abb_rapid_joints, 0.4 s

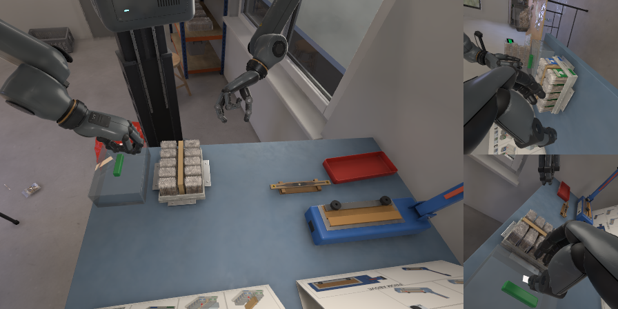R joints 82 100 -110 136 103 -23 -31, 411 -226 139, -2 1 -100, 42 91 0, 29, tips 16 24 123, 26 70 125, 6 70 125, -13 40 66. L joints 87 80 -125 130 37 6 -24, 462 92 153, 58 -28 -76, 43 90 0, 52, tips 17 -13 123, 27 -81 125, 6 -81 124, -13 -40 67. Torso joints 774. Camera 869 -224 617, -49 39 -78, 53 84 8
T_ROB_R: MoveAbsJ [82.3,99.7,-110.2,135.9,103.0,-23.2,-31.3], vmax, fine, tool0;
T_ROB_R: g_MoveTo 29.4;
T_ROB_R: Set_thumb [16.4,24.2,123.2];
T_ROB_R: Set_index [25.6,70.0,125.0];
T_ROB_R: Set_middle [5.6,70.2,124.5];
T_ROB_R: Set_ring [-13.1,40.4,66.3];
T_ROB_L: MoveAbsJ [87.5,80.2,-124.6,130.5,36.5,6.1,-24.2], vmax, fine, tool0;
T_ROB_L: g_MoveTo 52.1;
T_ROB_L: Set_thumb [16.8,-12.5,123.5];
T_ROB_L: Set_index [26.7,-81.0,124.6];
T_ROB_L: Set_middle [5.6,-81.3,124.4];
T_ROB_L: Set_ring [-13.1,-40.4,66.7];
Set_torso [773.8];

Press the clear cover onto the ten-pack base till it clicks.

T_ROB_R: MoveAbsJ [79.3,102.9,-110.4,134.6,106.2,-22.5,-40.1], vmax, fine, tool0;
T_ROB_R: g_MoveTo 29.1;
T_ROB_R: Set_thumb [16.5,24.0,123.2];
T_ROB_R: Set_index [25.2,70.1,125.0];
T_ROB_R: Set_middle [5.6,70.3,124.5];
T_ROB_R: Set_ring [-13.3,40.0,66.0];
T_ROB_L: MoveAbsJ [87.5,80.3,-124.6,130.5,36.5,6.1,-24.2], vmax, fine, tool0;
T_ROB_L: g_MoveTo 51.9;
T_ROB_L: Set_thumb [16.8,-12.3,123.5];
T_ROB_L: Set_index [26.7,-80.8,124.6];
T_ROB_L: Set_middle [5.6,-81.0,124.3];
T_ROB_L: Set_ring [-13.1,-40.4,66.8];
